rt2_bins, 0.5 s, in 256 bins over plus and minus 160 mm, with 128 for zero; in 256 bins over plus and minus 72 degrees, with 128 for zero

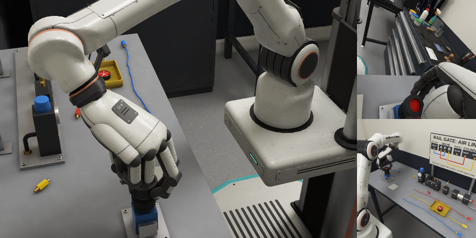R 524 312 128, 0 -1 -100, -74 67 0, 48, tips 21 33 177, 34 102 178, 9 102 177, -14 57 93, -30 55 84. Camera 677 1017 786, -25 -77 -59, -95 30 0

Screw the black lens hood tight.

0 127 127 128 128 128 43 199 130 147 122 127 117 125 128 119 126 128 129 123 129 130 124
